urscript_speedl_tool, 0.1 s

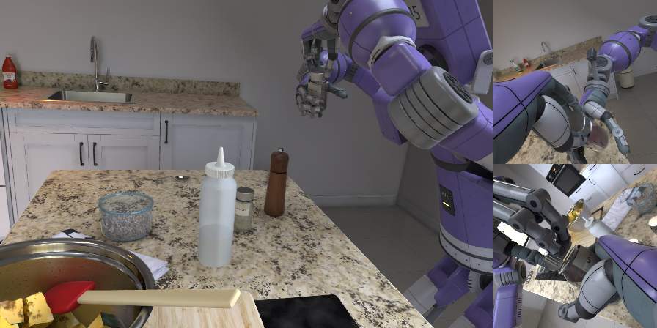R 209 122 942, 54 15 -83, -82 29 -49, 56, tips 15 11 125, 21 82 126, 4 82 125, -12 83 122. L 181 58 959, 13 93 34, 47 24 -85, 32, tips 14 -23 124, 24 -69 125, 6 -72 125, -10 -43 55. Camera 1353, 2 30 95, 100 -8 0

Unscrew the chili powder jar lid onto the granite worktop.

speedl(in_tool([0.002, -0.004, -0.041, -0.01, -0.32, -0.03]), a=5) # right
rq_move(92) # right
set_thumb([-0.002, -0.045, 0.003]) # right
set_index([-0.001, 0.047, -0.001]) # right
set_middle([0.000, 0.039, 0.000]) # right
set_ring([0.000, 0.048, 0.000]) # right
speedl(in_tool([0.000, 0.000, 0.000, 0.00, 0.00, 0.00]), a=5) # left
rq_move(209) # left
set_thumb([0.000, 0.000, 0.000]) # left
set_index([0.000, 0.000, 0.000]) # left
set_middle([0.000, 0.000, 0.000]) # left
set_ring([0.000, 0.000, 0.000]) # left
